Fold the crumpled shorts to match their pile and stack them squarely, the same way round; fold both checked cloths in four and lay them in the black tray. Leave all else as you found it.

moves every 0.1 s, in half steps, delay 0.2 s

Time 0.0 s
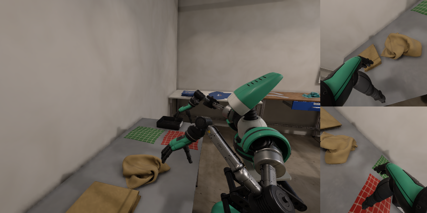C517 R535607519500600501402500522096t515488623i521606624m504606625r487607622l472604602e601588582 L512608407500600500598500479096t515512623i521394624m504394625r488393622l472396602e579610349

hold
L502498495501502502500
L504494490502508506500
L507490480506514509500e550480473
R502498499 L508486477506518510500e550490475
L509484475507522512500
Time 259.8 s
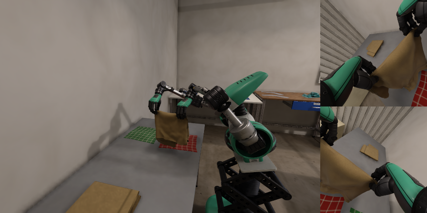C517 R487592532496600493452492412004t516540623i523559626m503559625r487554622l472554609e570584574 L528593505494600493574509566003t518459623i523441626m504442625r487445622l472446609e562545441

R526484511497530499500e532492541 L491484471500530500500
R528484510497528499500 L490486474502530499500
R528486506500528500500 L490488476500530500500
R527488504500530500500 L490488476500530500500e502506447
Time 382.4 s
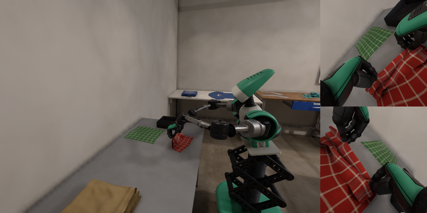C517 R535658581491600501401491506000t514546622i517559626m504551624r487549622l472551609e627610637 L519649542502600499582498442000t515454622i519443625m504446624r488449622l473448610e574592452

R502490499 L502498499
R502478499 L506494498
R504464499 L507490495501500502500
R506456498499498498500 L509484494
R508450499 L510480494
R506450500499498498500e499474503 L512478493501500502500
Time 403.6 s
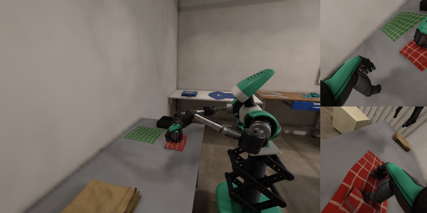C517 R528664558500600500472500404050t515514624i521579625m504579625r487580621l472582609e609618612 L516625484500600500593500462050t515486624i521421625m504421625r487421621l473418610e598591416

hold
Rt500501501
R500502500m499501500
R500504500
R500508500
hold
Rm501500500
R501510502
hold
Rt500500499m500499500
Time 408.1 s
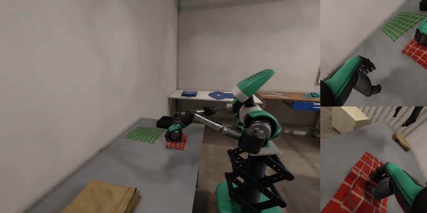C517 R528664558500600500471500404013t516535622i521562624m504564624r487563621l472565609e609619613 L516625484500600500593500462050t515486624i521421625m504421625r487421621l473418610e598591416

Rr500497500l500497500
R501508502t502514494i500488496m500494499r500496500l500496500
R499508503500500500500t502513495i500489497r500496500l500496500
Rt501509497i500491497m500495499
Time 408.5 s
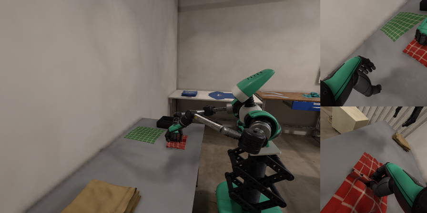C517 R528664557499600499471499404000t516545620i520559624m504560624r487560621l472562609e609619613 L516625484500600500593500462050t515486624i521421625m504421625r487421621l473418610e598591416

Rt501506498i500493498m500496499r500498500l500498500
R501510502t500503499i500494498r500498500l500498500
Rt500500501i500496499m501498500
R501508502t500505499i500493498m501497499
Rt501511496i500490497m501495499
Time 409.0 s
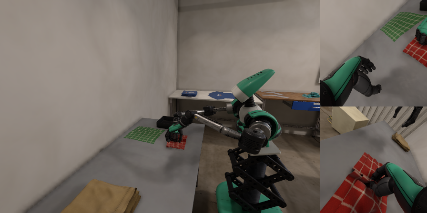C517 R528664557499600499471498404000t516544621i521558624m504559624r487556621l472557609e609619613 L516625484500600500593500462050t515486624i521421625m504421625r487421621l473418610e598591416

R501506502t503520490i499486495m500493497r500499500
Rt503522489i499485494m500492497
Ri499484494m500492497l500499500
R501506502t503523489m500491497r500499500
R501504502t503523488i499483493l500498500
Rt503524488m501490496r500498500
Ri499482493
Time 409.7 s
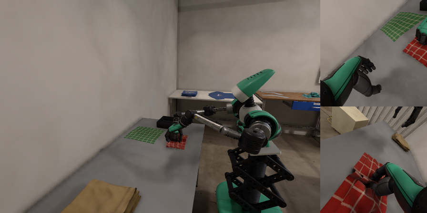C517 R528664557499600499471499404000t516543622i521557625m504558625r487554622l472555609e609619613 L516625484500600500593500462050t515486624i521421625m504421625r487421621l473418610e598591416

hold
Rr500499500l500499500
Rt504525487m500490496r500499500
hold
R500500500500500500500
R501494502i500482492r500499500
R499488503t504526487l501499500
R499474503
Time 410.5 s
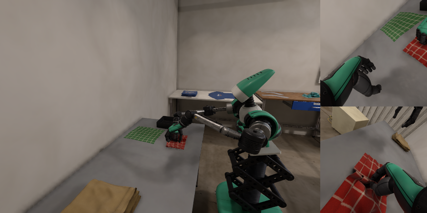C517 R528664557499600499471499404000t515543622i520557625m504557625r487552622l472554609e609619613 L516625484500600500593500462050t515486624i521421625m504421625r487421621l473418610e598591416

R500462500
R502456499i499481492m501489495
R502458499r500499500
R500458500
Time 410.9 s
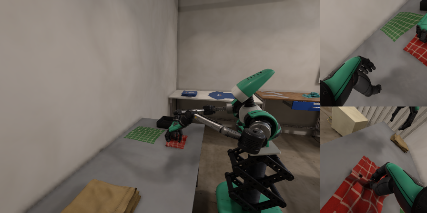C517 R528659558499600499471499404000t516543622i520557625m504557626r487551622l473553609e609617613 L516625484500600500593500462050t515486624i521421625m504421625r487421621l473418610e598591416

R500458500
R500456500
R500456500
R501458502
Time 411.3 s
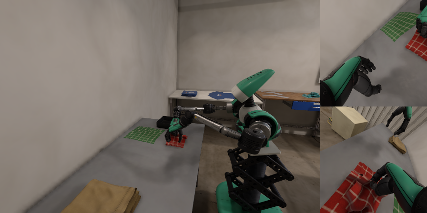C517 R528650558499600499471499404000t515543622i518557625m504557625r487550622l473553609e609614614 L516625484500600500593500462050t515486624i521421625m504421625r487421621l473418610e598591416

R499458503
R499456503e493472499
R499458503
R500458504
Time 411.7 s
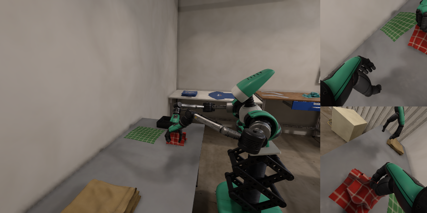C517 R528642558499600499471499404000t515543622i518557625m504557625r487550622l473553609e608610614 L516625484500600500593500462050t515486624i521421625m504421625r487421621l473418610e598591416

R500458504499500498500
R500456504
R500458504
R500458504
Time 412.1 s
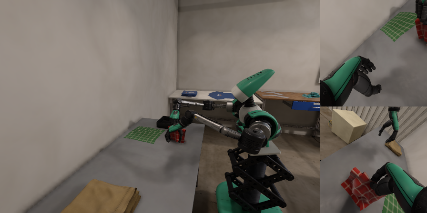C517 R528633559500600499471499404000t515543622i518557625m504557625r487550622l473553609e607605613 L516625484500600500593500462050t515486624i521421625m504421625r487421621l473418610e598591416

R500460504
R499464503
R501474502
R501486502
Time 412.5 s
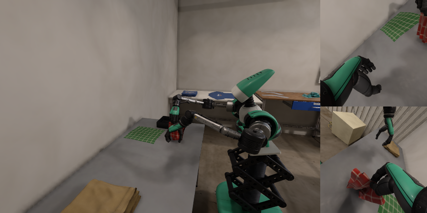C517 R527625560500600499471499404000t515543622i518557625m504557625r487550622l473553609e606602612 L516625484500600500593500462050t515486624i521421625m504421625r487421621l473418610e598591416

hold
hold
hold
hold
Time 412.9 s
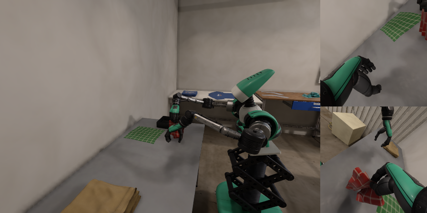C517 R527622560500600499471499404000t515543622i518557625m504557625r487550622l473553609e606600611 L516625484500600500593500462050t515486624i521421625m504421625r487421621l473418610e598591416

hold
hold
hold
hold
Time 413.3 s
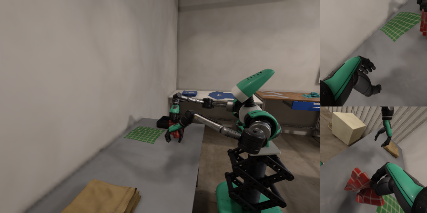C517 R527622560500600499471499404000t515543622i518557625m504557625r487550622l473553609e606600611 L516625484500600500593500462050t515486624i521421625m504421625r487421621l473418610e598591416

hold
hold
hold
hold
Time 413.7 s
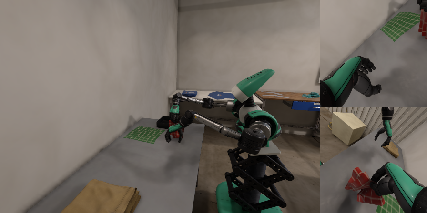C517 R527623560500600499471499404000t515543622i518557625m504557625r487550622l473553609e606600611 L516625484500600500593500462050t515486624i521421625m504421625r487421621l473418610e598591416

hold
hold
hold
hold
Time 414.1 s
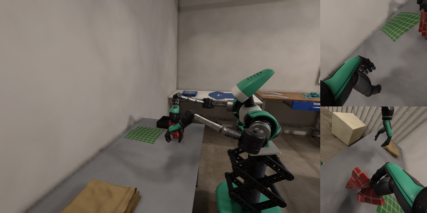C517 R527623560500600499471499404000t515543622i518557625m504557625r487550622l473553609e606600611 L516625484500600500593500462050t515486624i521421625m504421625r487421621l473418610e598591416

hold
hold
R497500493
R493500481
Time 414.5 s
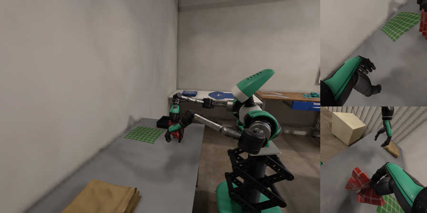C517 R527623560500600499471499404000t515543622i518557625m504557625r487550622l473553609e606600611 L516625484500600500593500462050t515486624i521421625m504421625r487421621l473418610e598591416

R487500468
R482500462503502501500
R481502458
R480506461502504499500
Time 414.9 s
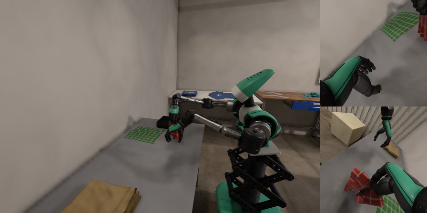C517 R525623556500600499471499404000t515543622i518557625m504557625r487550622l473553609e604599608 L516625484500600500593500462050t515486624i521421625m504421625r487421621l473418610e598591416

R480518471502504499500
R482528483500506500500
R489538494501506502500e497510499
R494542500501506502500
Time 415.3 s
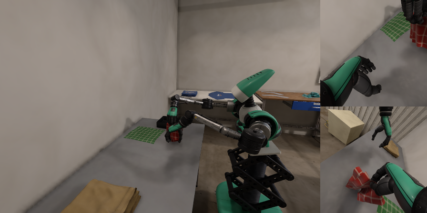C517 R521625549500600500469501405000t515543622i518557625m504557625r487550622l473553609e601598600 L516625484500600500593500462050t515486624i521421625m504421625r487421621l473418610e598591416

R499542509498504501500
R505540517496504501500
R510534526494502502500
R513530533494502502500
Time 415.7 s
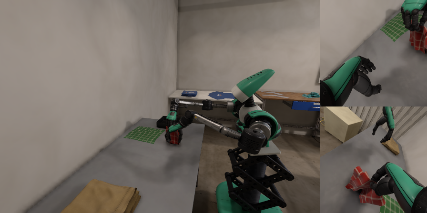C517 R520634549500600500465500406000t515543622i518557625m504557625r487550622l473553609e602601601 L516625484500600500593500462050t515486624i521421625m504421625r487421621l473418610e598591416

R514528535
R512526536496502501500
R513528533494500502500
R514530535493500503500
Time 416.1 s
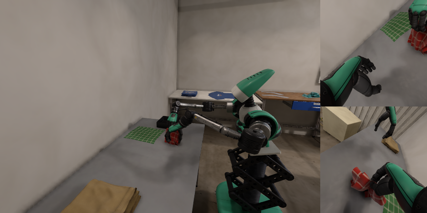C517 R522640556498600497464497407000t515543622i518557625m504557625r487550622l473553609e605607609 L516625484500600500593500462050t515486624i521421625m504421625r487421621l473418610e598591416

R513532533493500503500
R512532534491500504500
R513530533490500502500
R513530533490500502500e525520531
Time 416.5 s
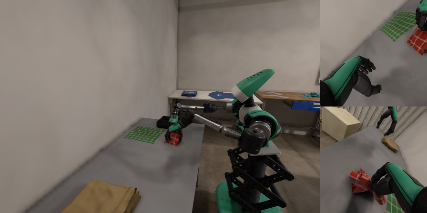C517 R525646562496600492464491407000t515543622i518557625m504557625r487550622l473553609e610613616 L516625484500600500593500462050t515486624i521421625m504421625r487421621l473418610e598591416

R513530533491500504500e526518528
R513532533491500504500
R514530535489500504500
R514532535489500504500
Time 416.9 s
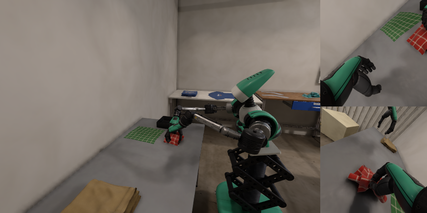C517 R527652569494599485465484408000t515543622i518557625m504557625r487550622l473553609e615618622 L516625484500600500593500462050t515486624i521421625m504421625r487421621l473418610e598591416

R514530535487500505500
R513530533487500505500
R512524530489500504500
R509518522491500504500
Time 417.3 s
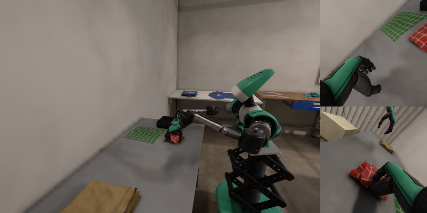C517 R530658575491597477465475410000t515543622i518557625m504557626r487550622l473553609e620623626 L516626484500600500593500462050t515486624i521421625m504421625r487421621l473418610e598591416

hold
hold
hold
hold
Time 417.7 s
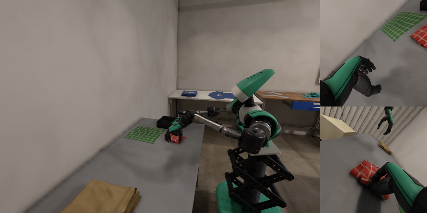C517 R531662579488595472466469411000t515543622i518557625m504557626r487550622l473553609e624627628 L516625484500600500593500462050t515486624i521421625m504421625r487421621l473418610e598591416

hold
Rt504522489i502484493m500492496r500502500l499502500
Rt502505497i502497498m500502499r500511501l499507501
Rt500483502i503511500m500512500r500517501l499518501
Rt500476502i502516500m500512499r500518500l500517500
Rt500473502i502518500m500514500r501512499
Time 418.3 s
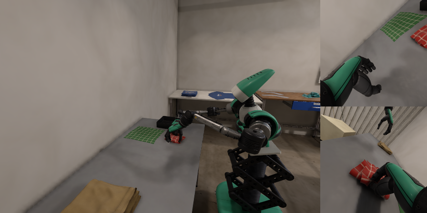C517 R531662579489595472466470411000t515543622i519558625m504558625r487556622l472557610e624627628 L516625484500600500593500462050t515486624i521421625m504421625r487421621l473418610e598591416

Rt500486501i501509500m500509500r500509499l501508499
Rt500496500l501506499
hold
Rt500501500
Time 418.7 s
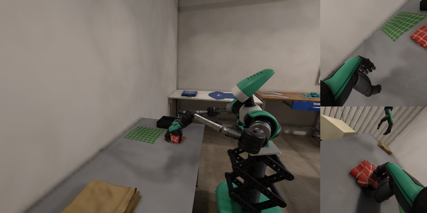C517 R531662579489595472466470411041t515518624i521575625m504573625r487573622l472573610e624626628 L516625484500600500593500462050t515486624i521421625m504421625r487421621l473418610e598591416

Rl500501500
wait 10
R501490504t500498500i500502500m500502500r500503500l500502500
R503480507
R504464509l500502500
R506456509502502499500
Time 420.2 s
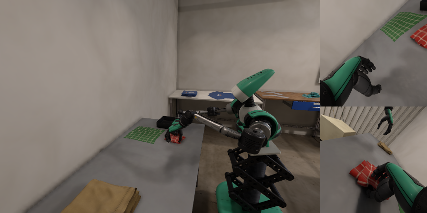C517 R531661579489595472466470411041t515519624i521575625m504575625r487575622l473577609e624626628 L516625484500600500593500462050t515486624i521421625m504421625r487421621l473418610e598591416

R506452504507506497500
R508456499516510491500
R510458492522510489500e494458511
R511460489523510488500e490456508
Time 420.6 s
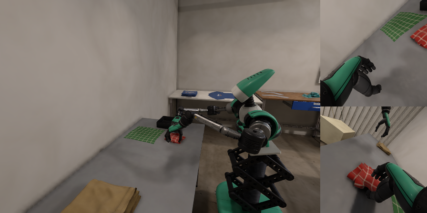C517 R532653581489596474464472411044t515517624i521577625m504576625r487577622l473579609e625623630 L516625484500600500593500462050t515486624i521421625m504421625r487421621l473418610e598591416

R512462487523512488500
R513466484522512489500
R511474485518510491500
R510482487512506493500
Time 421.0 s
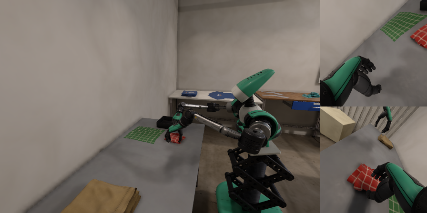C517 R534646580495599490456489411044t515517624i521577625m504576625r487577622l473579609e623615632 L516626484500600500593500462050t515486624i521421625m504421625r487421621l473418610e598591416

R506490493507504497500
hold
hold
hold
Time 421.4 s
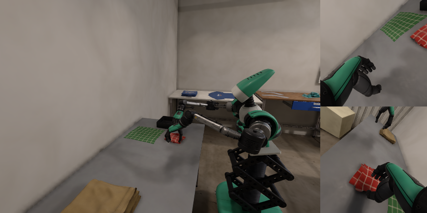C517 R536642577499600500450499413044t515517624i521577625m504576625r487577622l473579609e621611631 L516625484500600500593500462050t515486624i521421625m504421625r487421621l473418610e598591416

hold
R501500497
R502500495 B501499499
R503500492499498498500 B502498499
R503500490 B503497499
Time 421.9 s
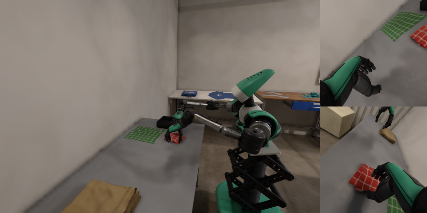C517 R536642577499600500450500413044t515517624i521577625m504576625r487577622l473579609e622611631 L516625484500600500593500462050t515486624i521421625m504421625r487421621l473418610e598591416

R503500490 B503497499
R505498485 B504496497
R506498483 B505495497
R507498480500498500500 B506494497
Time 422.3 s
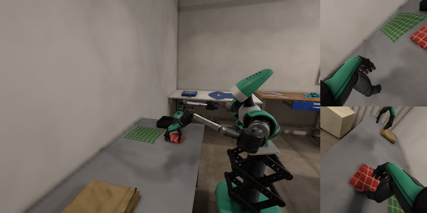C517 R536642577500600500451500413044t515517624i521577625m504576625r487577622l473579609e621611632 L515626486500600500592500462050t515486624i521421625m504421625r487421621l473418610e597591417

R506500478500498500500 B507494497
R507500475 B507493496
R508500473500498500500 B508493496
R510500472 B508492495
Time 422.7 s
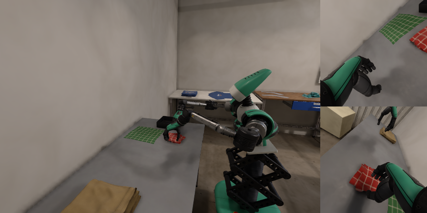C517 R536642577500600500451500413044t515517624i521577625m504576625r487577622l473579609e620611635 L513625491500600500592500461050t515486624i521421625m504421625r487421621l473418610e594591421

R511498470500498500500 B509491495
R510500466500498500500 B509490495
R510498466e494494496 B510490495
R511498463500498500500 B511490494
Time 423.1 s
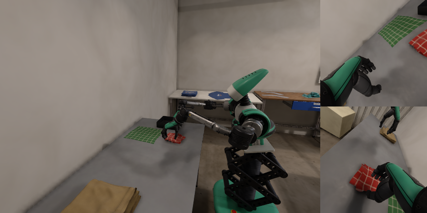C517 R537642577500600500450500413044t515517624i521577625m504576625r487577622l473579609e618612639 L510625497500600500591500460050t515486624i521421625m504421625r487421621l473418610e591591426

R512498461500498500500 B511489494
R513500458500496500500 B512489494
R512500461 B512488494
R514498460498498501500 B512488493
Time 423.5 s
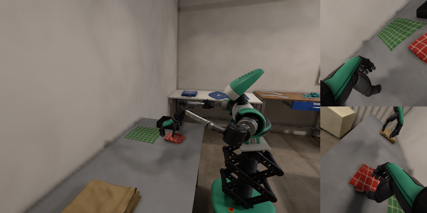C517 R537642577500600500450500413044t515517624i521577625m504576625r487577622l473579609e615611643 L507626505500600500591500458050t515486624i521421625m504421625r487421621l473418610e586591432

R513498456498498501500 B512487493
R515498457500496500500 B513488493
R514498455 B513487493
R514500454500496500500 B513487493
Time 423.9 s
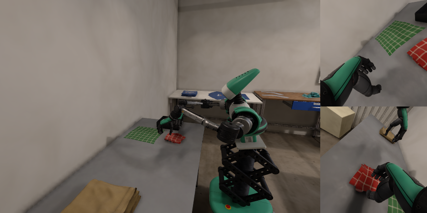C517 R537642577500600500450500413044t515517624i521577625m504576625r487577622l473579609e612612648 L503625514500600500590500456050t515486624i521421625m504421625r487421621l473418610e581591440

R515500453 B513487493
R516498455500498500500 B514487493
R514500455500498500500 B513487493
R514498454500496500500e488494487 B513487493
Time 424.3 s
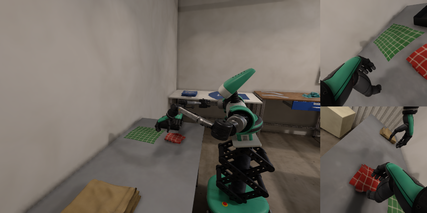C517 R537642577500600500451500413044t515517624i521577625m504576625r487577622l473579609e608612653 L499625522500600500589500455050t515486624i521421625m504421625r487421621l473418610e576591448

R516500455e486492486 B513487493
R516496455500496500500 B514487493
R514500455 B513487493
R513498456 B513488493
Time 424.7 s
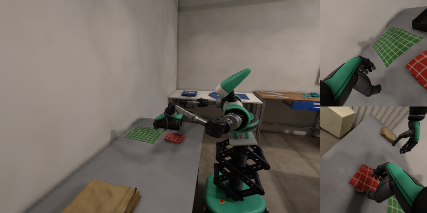C517 R537642577500600500450500413044t515517624i521577625m504576625r487577622l473579609e604611658 L495625533500600500588500453050t515486624i521421625m504421625r487421621l473418610e570591456

R514500455498498501500 B512488493
R513498458498496501500 B512488493
R514500460 B512488493
R513498462500498500500 B512489494
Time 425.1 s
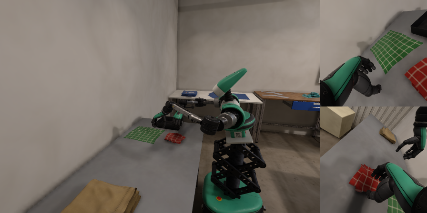C517 R536642577500600500450500413044t515517624i521577625m504576625r487577622l473579609e600611662 L492625543500600500587500451050t515486624i521421625m504421625r487421621l473418610e565591464

R511500463500498500500 B511489494
R511498463 B510490495
R512498465500498500500 B510490495
R513498467 B509491495
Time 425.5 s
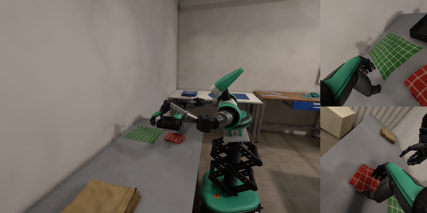C517 R536642577500600500450500413044t515517624i521577625m504576625r487577622l473579609e596611665 L489626552500600500586500450050t515486624i521421625m504421625r487421621l473418610e561591472

R509500468500498500500 B509491495
R508500473500498500500 B508492495
R508498473500498500500 B508493496
R507498475500498500500 B507493496
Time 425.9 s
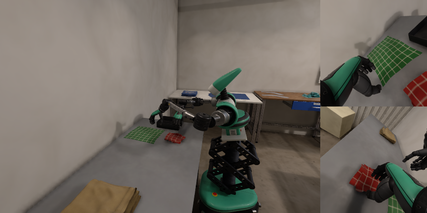C517 R536642577500600500450500413044t515517624i521577625m504576625r487577622l473579609e593611667 L487625559500600500586500449050t515486624i521421625m504421625r487421621l473418610e558591478

R508498477 B506494497
R508500482 B505494497
R507500484500498500500 B505496497
R505498485e495492493 B504496498
